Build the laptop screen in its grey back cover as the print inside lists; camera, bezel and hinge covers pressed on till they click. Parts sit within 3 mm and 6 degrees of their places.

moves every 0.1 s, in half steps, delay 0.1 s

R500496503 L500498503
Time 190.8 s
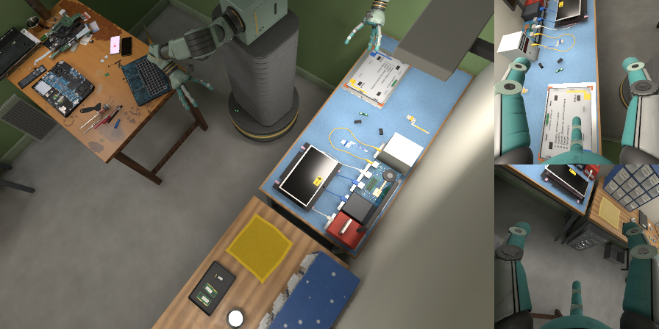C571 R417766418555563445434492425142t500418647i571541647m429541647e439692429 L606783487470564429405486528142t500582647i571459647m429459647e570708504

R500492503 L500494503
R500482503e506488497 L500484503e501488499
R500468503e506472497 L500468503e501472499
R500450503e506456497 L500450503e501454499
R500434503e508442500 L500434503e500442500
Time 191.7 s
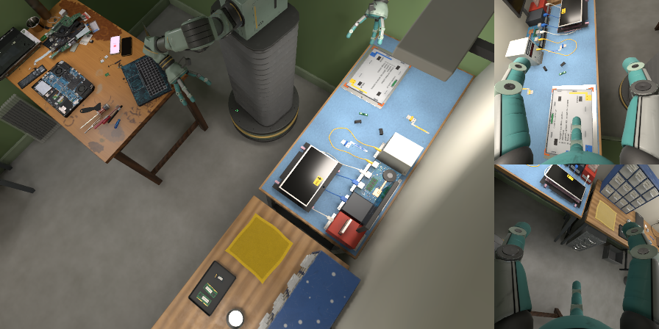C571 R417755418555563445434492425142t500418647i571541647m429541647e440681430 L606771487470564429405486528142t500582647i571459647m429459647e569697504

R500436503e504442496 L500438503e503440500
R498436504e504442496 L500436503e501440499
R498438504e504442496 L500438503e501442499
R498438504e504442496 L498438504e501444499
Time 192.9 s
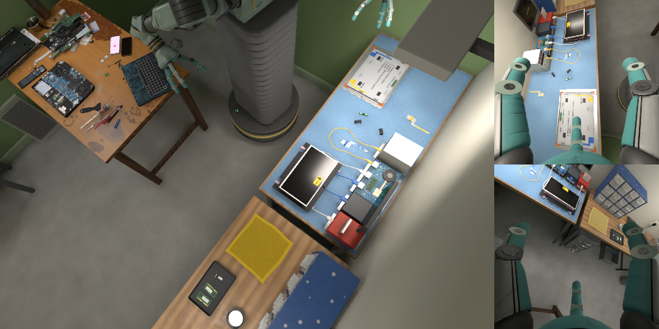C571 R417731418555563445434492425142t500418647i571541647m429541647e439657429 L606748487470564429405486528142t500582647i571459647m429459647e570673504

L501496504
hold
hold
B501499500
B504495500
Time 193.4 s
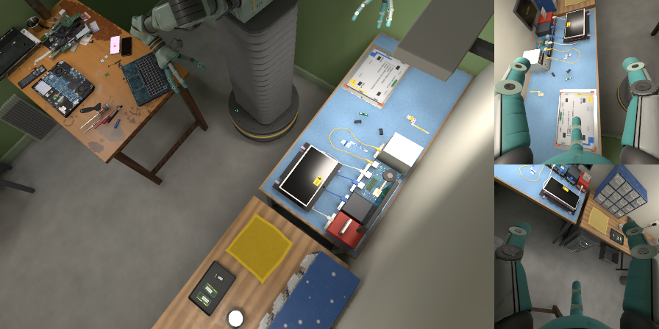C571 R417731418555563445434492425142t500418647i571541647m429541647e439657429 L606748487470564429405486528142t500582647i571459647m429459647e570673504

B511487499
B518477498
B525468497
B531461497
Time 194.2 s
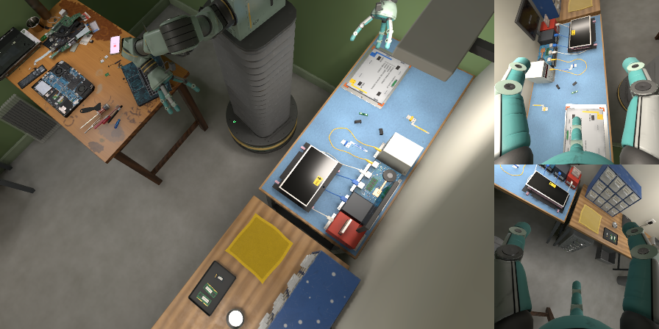C571 R411731391554563444433492426142t500418647i571541647m429541647e433657401 L601748458469564430405486529142t500582647i571459647m429459647e565673475

B545443496
B545444495
B543446495
B540450496
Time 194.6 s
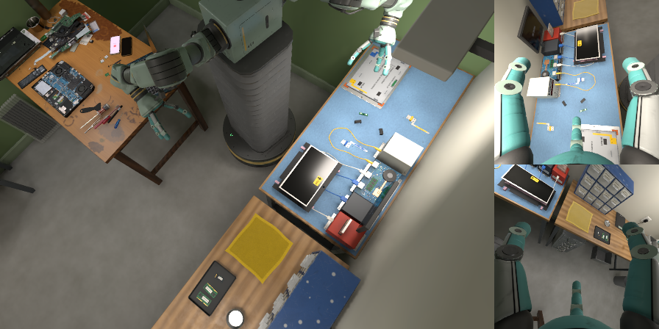C571 R404731363554563444432492427142t500418647i571541647m429541647e426657374 L595748428469564430406486530142t500582647i571459647m429459647e559673445

B536455497
B531461497
B525468498
B518477498
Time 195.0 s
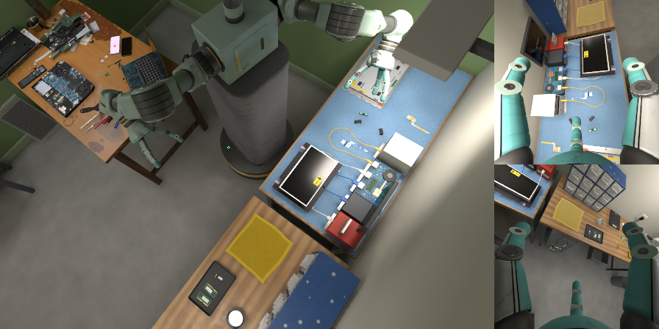C571 R398731339553563443432493427142t500418647i571541647m429541647e421656351 L590748402468565431406486531142t500582647i571459647m429459647e554673421

B511487499
hold
hold
hold
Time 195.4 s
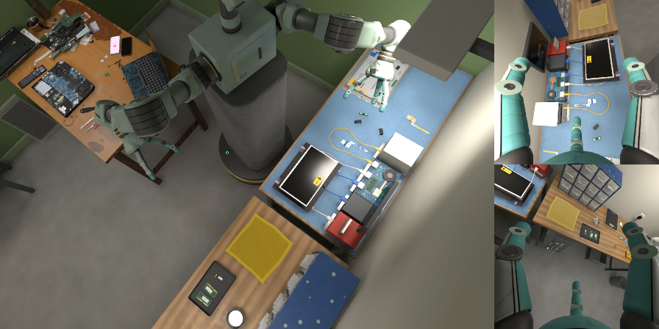C571 R396731332553563443431492428142t500418647i571541647m429541647e418656343 L588748394468564431406486531142t500582647i571459647m429459647e553673413

hold
hold
hold
hold
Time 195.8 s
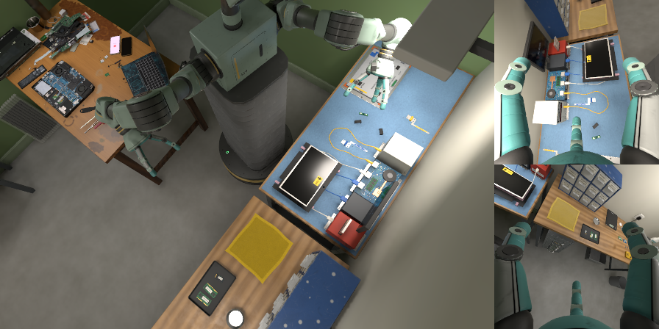C571 R397731333553563443431492428142t500418647i571541647m429541647e419657343 L588748395468564430406486531142t500582647i571459647m429459647e552673413

hold
hold
hold
hold
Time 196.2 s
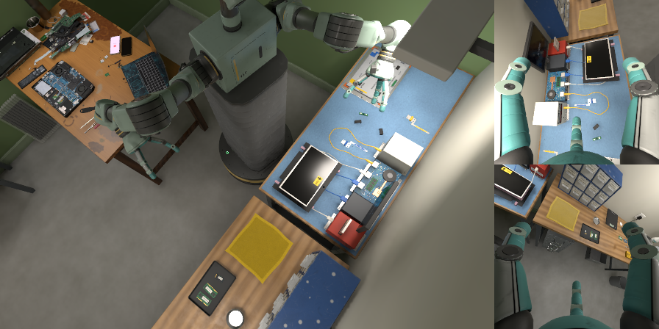C571 R396731332553563443431492428142t500418647i571541647m429541647e419657343 L588748394468564431406486531142t500582647i571459647m429459647e552673412

hold
hold
hold
L501498504
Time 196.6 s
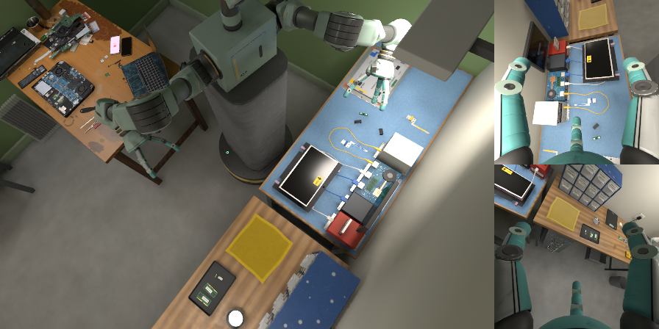C571 R396731333553563443431492428142t500418647i571541647m429541647e419657343 L588748395468564430406486531142t500582647i571459647m429459647e552673412

L502500509500498500500
L508504515503496500500
L513510521507494499500
L520516528510492499500e506526489
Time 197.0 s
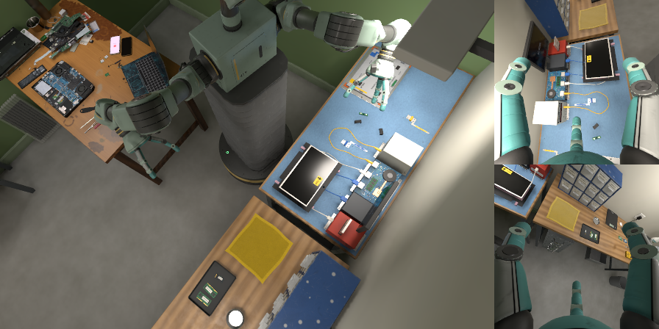C571 R396731332553563443431492428142t500418647i571541647m429541647e419657343 L589748395468564430406486530142t500582647i571459647m429459647e553673413

L523520535513490496500e508534485
L529524544516488497500e508540482
L534526553519484494500e510546481
L538530560522482494500e511552479
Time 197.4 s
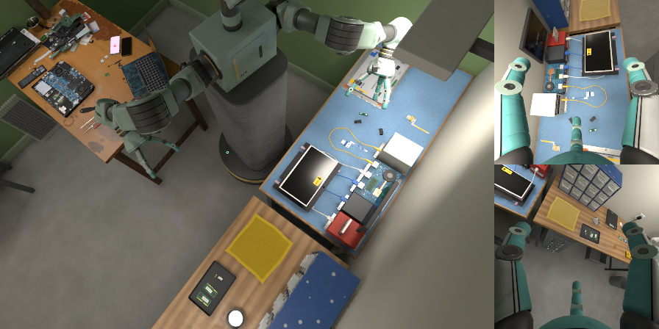C571 R396731332553563443431492428142t500418647i571541647m429541647e419657343 L592751399472569433404486525142t500582647i571459647m429459647e554677411

L541530568526480493500e510558478
L544530573527480492500e511568477
L544528579530478489500e508572476
L545526583533478486500e508580476
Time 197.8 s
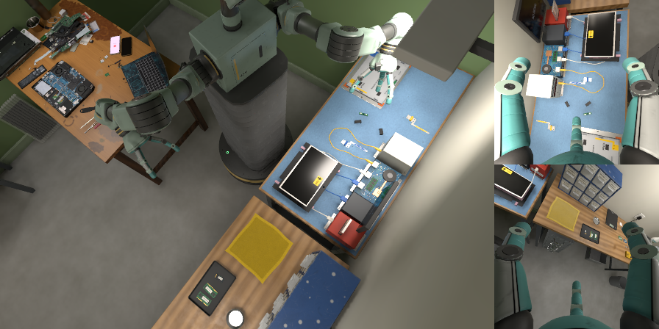C571 R396731333553563443431492428142t500418647i571541647m429541647e419657343 L598756409481577440402486514142t500582647i571459647m429459647e555685408

L543520585536478484500e507586478
L543514585538480482500e504592478
L542508583539480481500e503600479
L539502580541482477500e495602480
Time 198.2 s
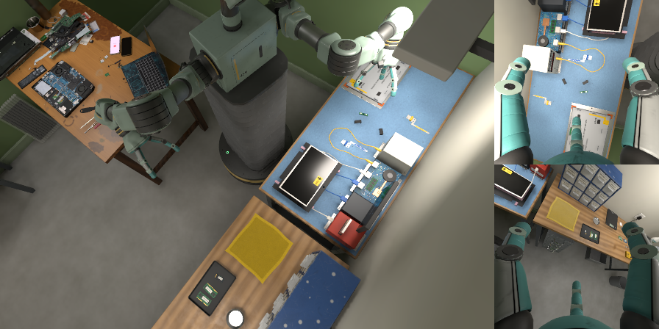C571 R396731332553563443431492428142t500418647i571541647m429541647e419657343 L605760421493588453400492501142t500582647i571459647m429459647e557697405

L537496574542484476500e492604483
Re510506499 L532490566543488473500e490610485
L528484555543490473500e484616488
L523478544543494470500e479620492
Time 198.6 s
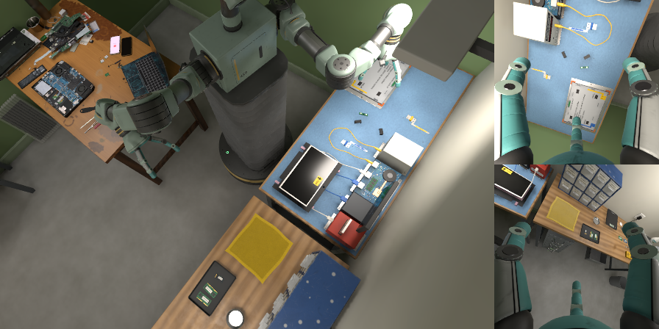C571 R396731333553563443431492428142t500418647i571541647m429541647e419657343 L611761433507596473400505492142t500582647i571459647m429459647e556712402

L518476529544498469500e476618497
L513476515543502467500e469624501
L506476500543506467500e466624507
L498476486539506465500e460624512
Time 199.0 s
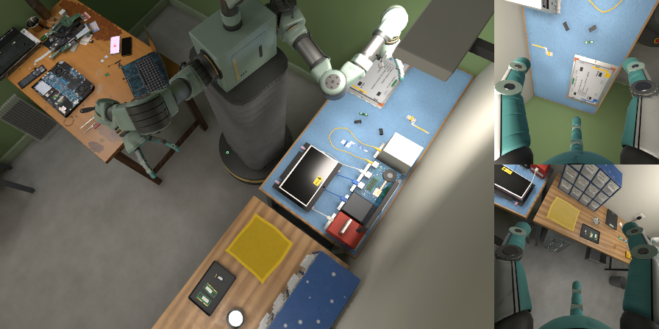C571 R396731333553563443431492428142t500418647i571541647m429541647e419657343 L615758439522597496403522493142t500582647i571459647m429459647e553729401

L496482477532500464500e459628520
L497494476515484460500e467628532
L502502482497468457500e479620543
L509508489478456458500e490606549
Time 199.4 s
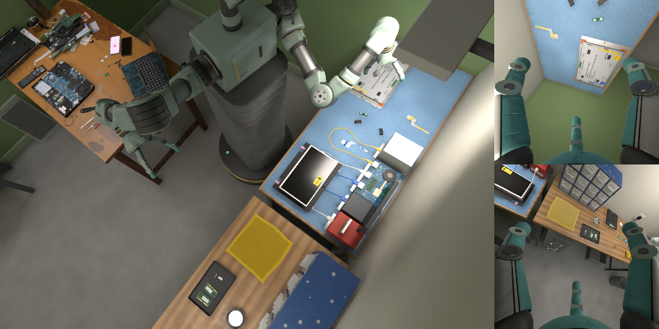C571 R396731332553563443431492428142t500418647i571541647m429541647e419657343 L615754437540591513409540498142t500582647i571459647m429459647e547748403

L511508498467452460500e497592551
L513508499460452464500e501580552
L513510499457454466500e503576554
L512512492455460468500e501576558
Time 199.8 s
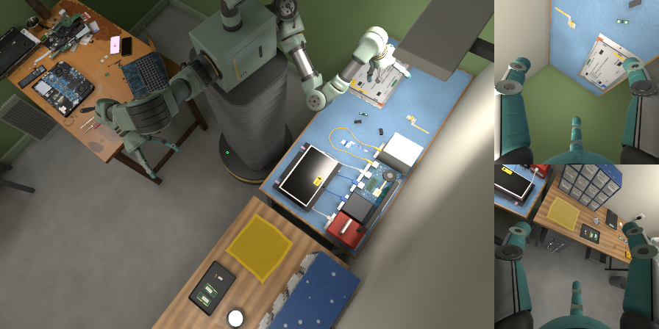C571 R396731333553563443431492428142t500418647i571541647m429541647e419657343 L617756435555582514422557473142t500582647i571459647m429459647e546763411

L511516482456468469500e499580565
L509526465458478471500e496586576
L506542447462492475500e491594589
L500564428466506482500e483598601
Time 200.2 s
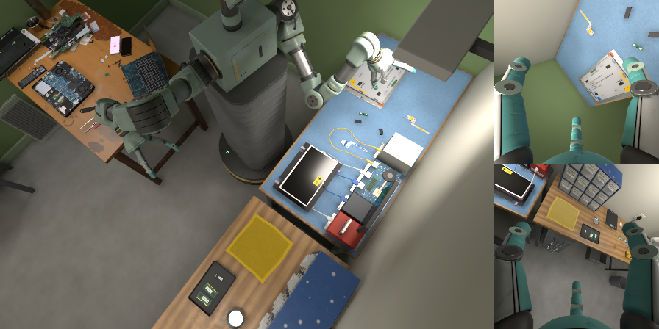C571 R396731332553563443431492428142t500418647i571541647m429541647e419657343 L619758432567574508440560447142t500582647i571459647m429459647e546774420

L488584414472520490500e478594608
L474600411477526499500e474586609
L458610414481530506500e473576608
L445616423484528515500e473566602
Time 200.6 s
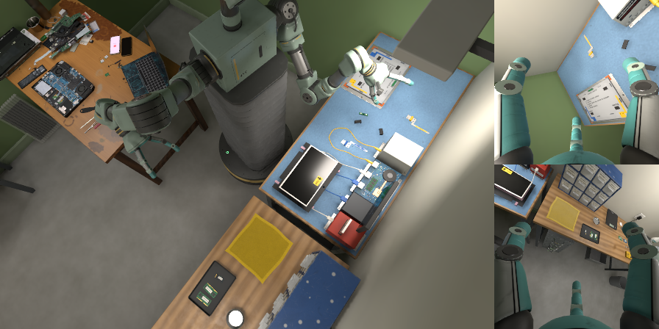C571 R396731333553563443431492428142t500418647i571541647m429541647e419657343 L619768420572569493442556441142t500582647i571459647m429459647e543788435

L436616434485526519500e473556596
L429614445486524523500e475546589
L427608458489522523500e477538582
L428600468490518525500e477532574
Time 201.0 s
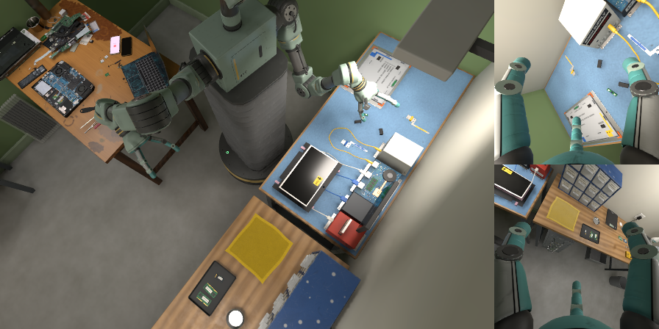C571 R396731333553563443431492428142t500418647i571541647m429541647e419657343 L610785408565573478430546445142t500582647i571459647m429459647e539798449

L432588478494516524500e481526563
L437576484495512521500e483518553
L448560490496510520500e488514543
L459546493e491510532
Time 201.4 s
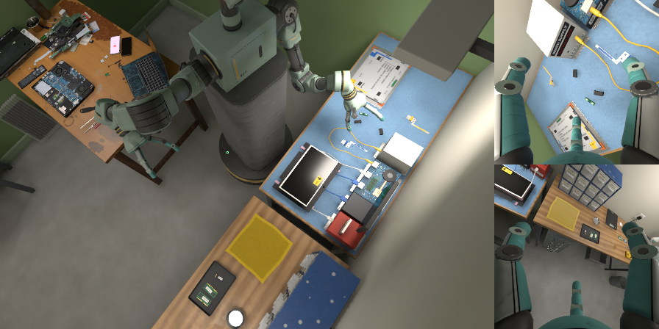C571 R396731333553563443431492428142t500418647i571541647m429541647e419657343 L599800403554579470421535450142t500582647i571459647m429459647e535802460

L472530498498504510500e495506521
Le497504511
hold
L497502503
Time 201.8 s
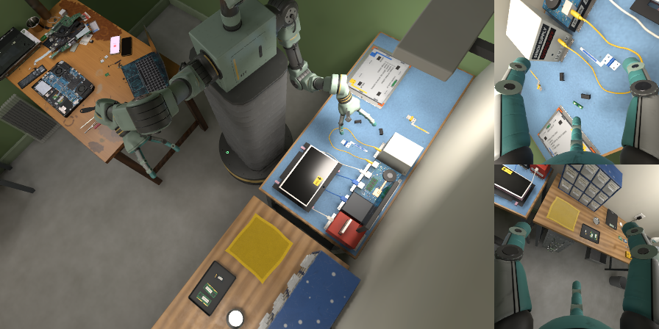C571 R396731333553563443431492428142t500418647i571541647m429541647e419657343 L594806402548582468417530452142t500582647i571459647m429459647e534804464

hold
hold
hold
hold
hold
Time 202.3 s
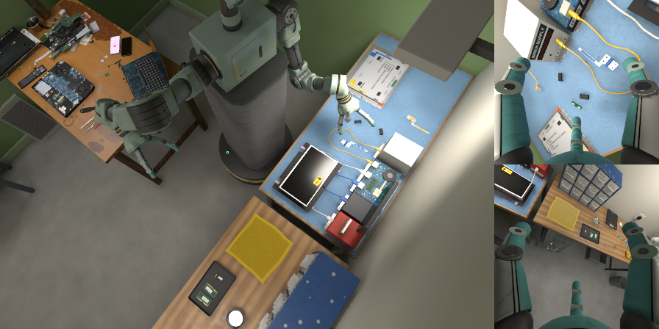C571 R396731333553563443431492428142t500418647i571541647m429541647e419657343 L593807402548582468417529452142t500582647i571459647m429459647e534804465

L501496504
hold
L501494504499500501500
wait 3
L497498500t500497500i498501500m502501500
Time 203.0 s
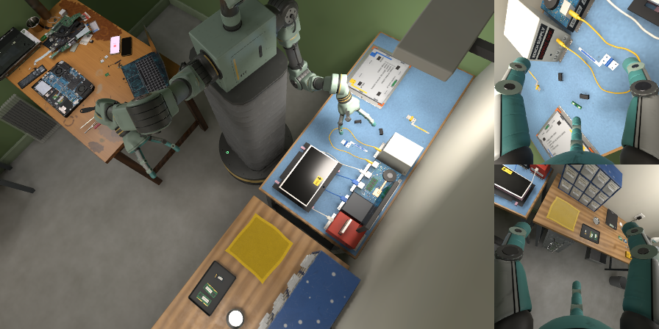C571 R396731332553563443431492428142t500418647i571541647m429541647e419657343 L593806402547582467417529452142t500582647i571459647m429459647e534804464

L496498496t500489500i490506500m510506500
L491500490t500488500i490506500m510506500
L488504484t500490500i490506500m510506500
L486508478t500493500i491505500m509505500
L486512475t500494500i490505500m510505500
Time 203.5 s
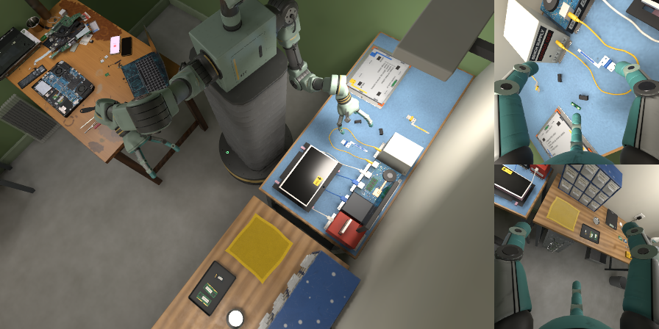C571 R396731333553563443431492428142t500418647i571541647m429541647e419657343 L592807401547582467417529452123t500570647i560465647m440465647e533804463

L485514474t500495500i490505500m510505500
L485516474t500494500i491506500m509506500
L483516475t500493500i491506500m509506500e501498499
L483518475t500492500i490506500m510506500
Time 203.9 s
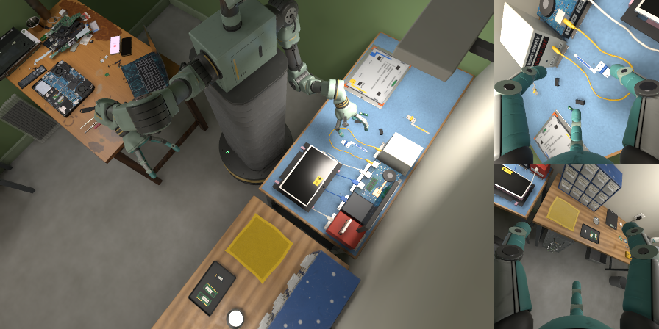C571 R396731332553563443431492428142t500418647i571541647m429541647e419657343 L590809397547582467417529452101t500563647i549471647m451471647e532804462

L484520476t500492500i490506500m510506500
L486524478t500492500i490506500m510506500
L487526479t500492500i489506500m511506500
L487526479t500492500i489506500m511506500
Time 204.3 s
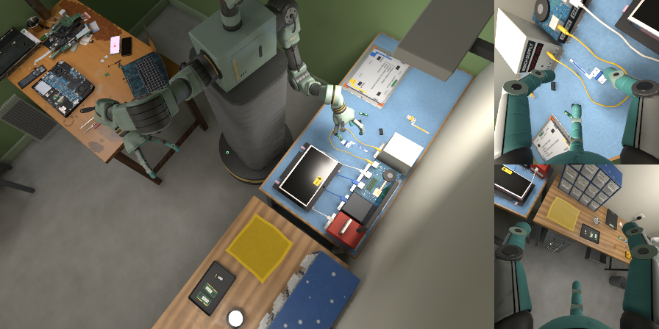C571 R396731333553563443431492428142t500418647i571541647m429541647e419657343 L588812393547582467417529452077t500553647i538478647m462478647e532804462

L488526481t500489500i489506500m511506500
L488528481t500488500i495503500m505503500
L488530484t500488500i496502500m504502500
L490530485t500488500
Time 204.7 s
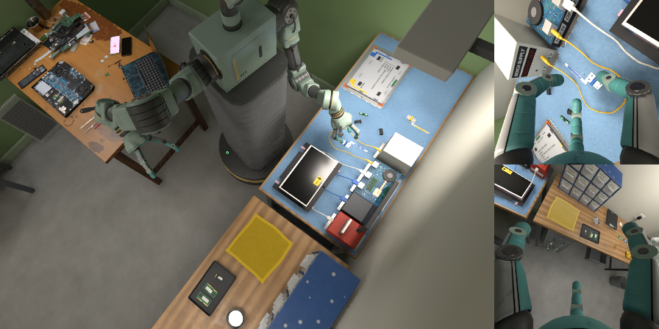C571 R396731332553563443431492428142t500418647i571541647m429541647e419657343 L586816389547582467417529452051t500540647i526485647m474485647e531804463

L492532488t500491497i486508495m514508495
L494532490t500497500i499501500m501501500
L493534493t500498500e511500512
L495534494500502500500
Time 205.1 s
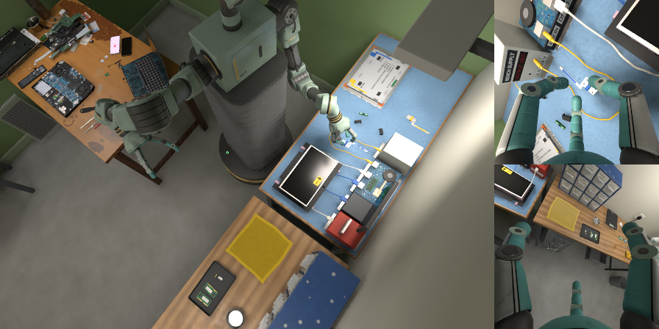C571 R396731333553563443431492428142t500418647i571541647m429541647e419657343 L585821387547582467417529452031t500529645i518489645m482489645e531804464

L496532496
L497528497i501499500m499499500
L499522499
L499516501
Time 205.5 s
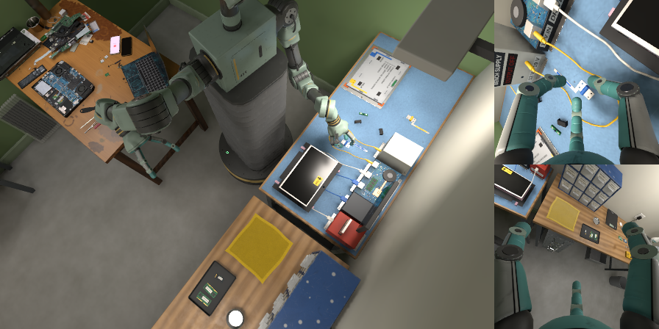C571 R396731333553563443431492428142t500418647i571541647m429541647e419657343 L584827385547582467417529453039t500528646i524486647m476486647e532804466

L500510503
L500506503
hold
hold
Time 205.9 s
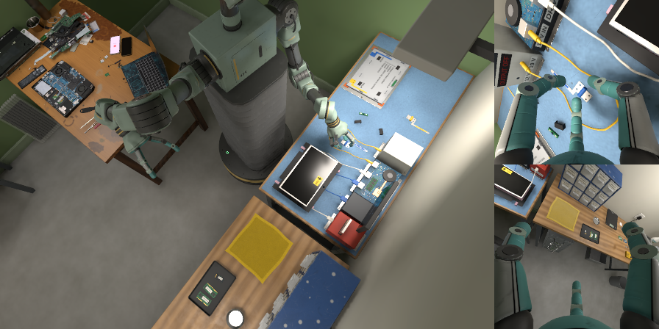C571 R396731332553563443431492428142t500418647i571541647m429541647e419657343 L584829385547582467417529453039t500528646i524486647m476486647e532804467

hold
hold
L500498503
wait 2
L507506507
L515514514500502500500
L524528518500504500500
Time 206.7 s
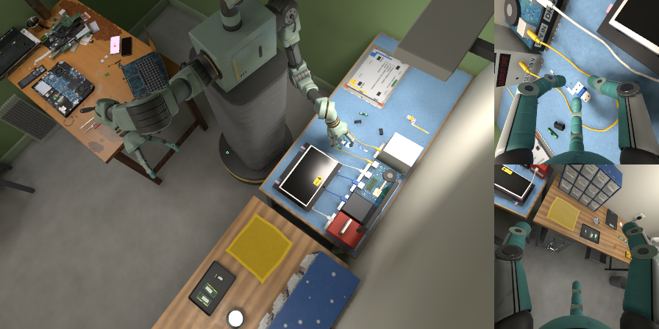C571 R396731332553563443431492428142t500418647i571541647m429541647e419657343 L584830385547582467417529453039t500528646i524486647m476486647e532804467

L530536522
L527538521500504500500
L523536520500504500500
L516528515
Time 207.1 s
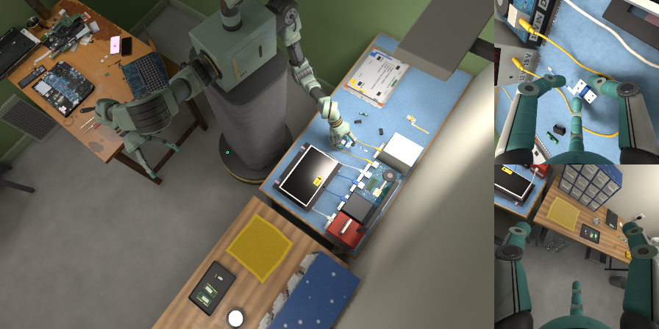C571 R396731333553563443431492428142t500418647i571541647m429541647e419657343 L588835388546582466416529454039t500528646i524486647m476486647e536804471

L511522509
L507514505e515496511
L503510503e512498508
Le510498505
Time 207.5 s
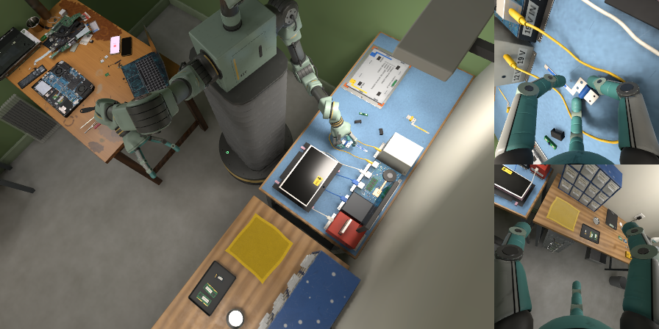C571 R396731333553563443431492428142t500418647i571541647m429541647e419657343 L589838389546582466415529455039t500527646i524486647m476486647e537804474

hold
Lt500501501
Lt500497501i496502500m503503500
Lt500496501i495503500m504503500
Lm504503500
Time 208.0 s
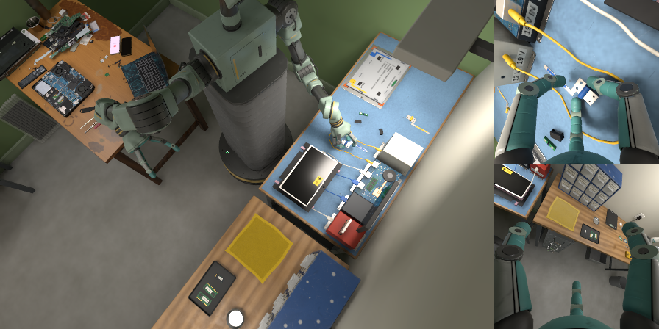C571 R396731333553563443431492428142t500418647i571541647m429541647e419657343 L589839389545582465415528455038t500526646i523486647m477486647e538804474

Lt500495500i496503500m505503500
Lt500496499i495503498m505503498
Lt500493497i492505496m509505496
Lt500490496i489506494m512508494
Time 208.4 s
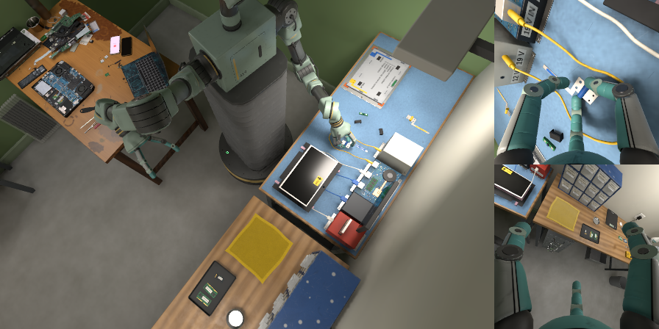C571 R396731332553563443431492428142t500418647i571541647m429541647e419657343 L589839389545582465415528455028t500522647i518490647m481488647e538804474

Lt500491496
Lt500491497m509510495
Lm508511495
Li499501500m507512495
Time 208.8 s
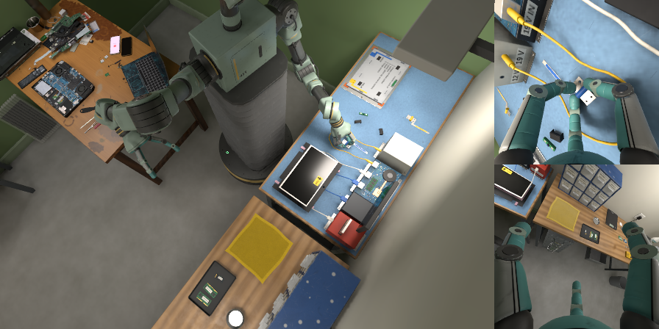C571 R396731332553563443431492428142t500418647i571541647m429541647e419657343 L590839389546582465415528455017t500521646i508495641m485487646e539804474

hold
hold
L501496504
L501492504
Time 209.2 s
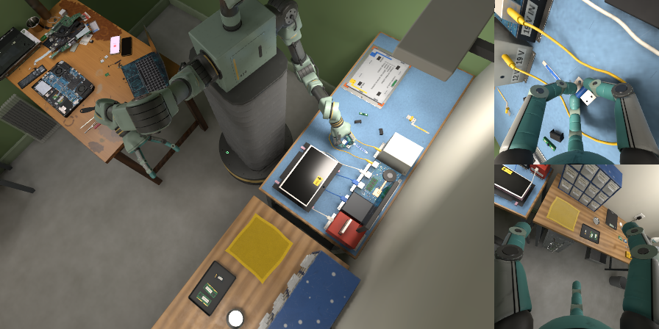C571 R396731333553563443431492428142t500418647i571541647m429541647e419657343 L590839389546582465415528455016t500521646i507496641m484487646e538804474

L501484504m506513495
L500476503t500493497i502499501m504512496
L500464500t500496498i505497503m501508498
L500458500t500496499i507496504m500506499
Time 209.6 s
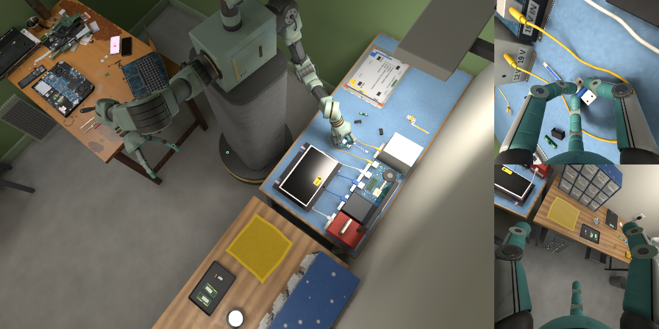C571 R397731332553563443431492428142t500418647i571541647m429541647e419657343 L590838389546582466415529455017t500521646i507496641m483488646e538804474

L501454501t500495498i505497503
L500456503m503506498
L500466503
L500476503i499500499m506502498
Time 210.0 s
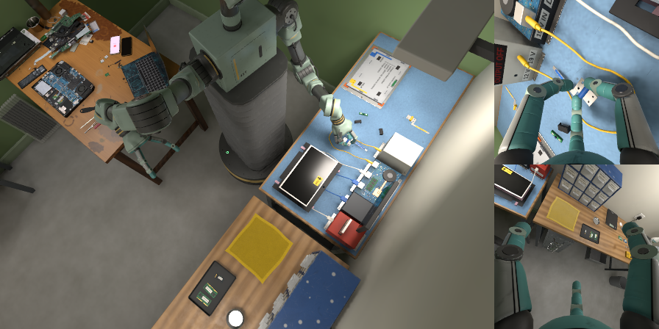C571 R396731332553563443431492428142t500418647i571541647m429541647e419657343 L590831389546582466415529455019t500518645i513493645m482493645e538804472

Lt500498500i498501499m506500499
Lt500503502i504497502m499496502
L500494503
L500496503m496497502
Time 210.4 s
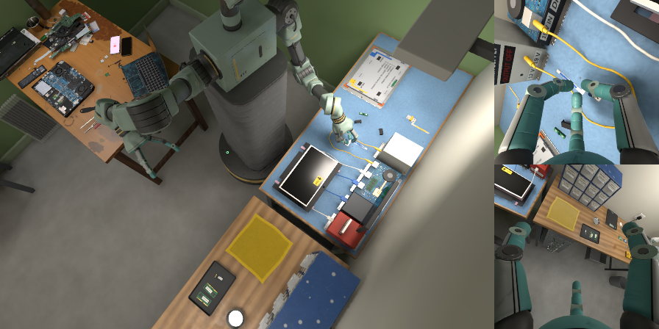C571 R396731333553563443431492428142t500418647i571541647m429541647e419657343 L590829389546582466415529455015t500517645i513493644m487493645e537804471

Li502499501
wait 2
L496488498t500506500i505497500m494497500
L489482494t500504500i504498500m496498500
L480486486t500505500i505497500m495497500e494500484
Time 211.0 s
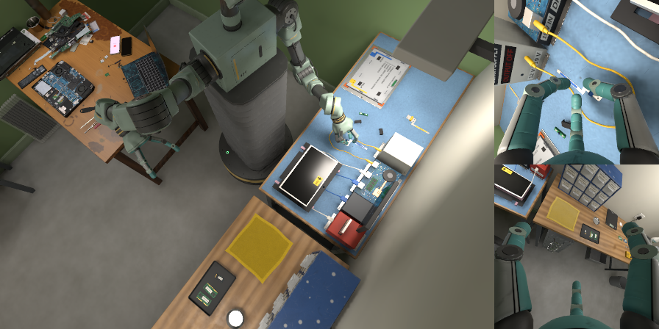C571 R396731333553563443431492428142t500418647i571541647m429541647e419657343 L590829389546582466415529455025t500521647i518490647m482490646e537804471

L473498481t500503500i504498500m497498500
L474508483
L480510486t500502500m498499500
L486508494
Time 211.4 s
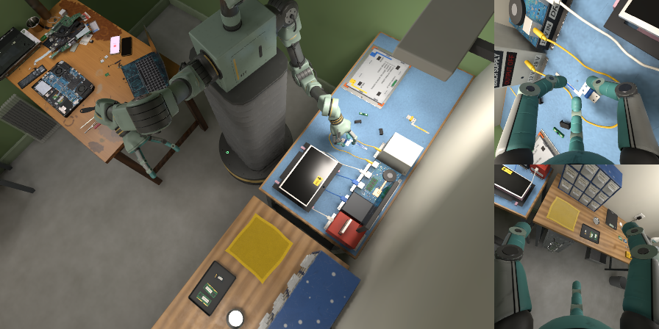C571 R396731332553563443431492428142t500418647i571541647m429541647e419657343 L586828387546582466415529455036t500526647i523487647m478487646e536804468

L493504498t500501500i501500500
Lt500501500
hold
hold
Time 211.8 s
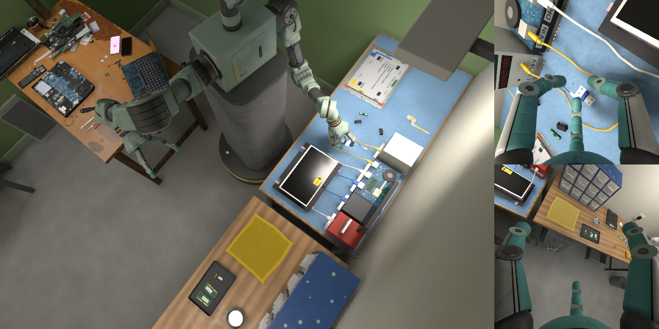C571 R396731333553563443431492428142t500418647i571541647m429541647e419657343 L585829385546582466415529455039t500528647i524486647m476486647e535804468

L505506509
L509516516
L517528525499498501500
L522538531
L521540530497496500500
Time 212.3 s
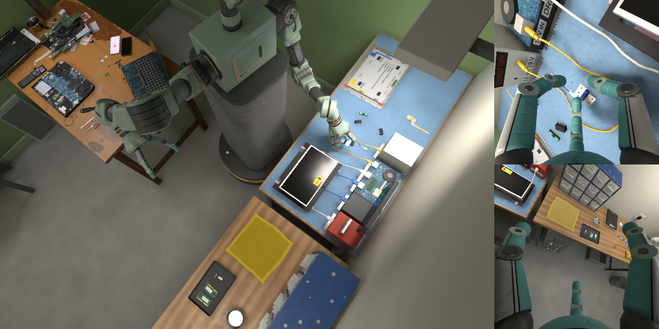C571 R396731332553563443431492428142t500418647i571541647m429541647e419657343 L586832387546582466415529455039t500528647i524486647m476486647e535804470

L517538525
L512530519
L506522513
L504516507
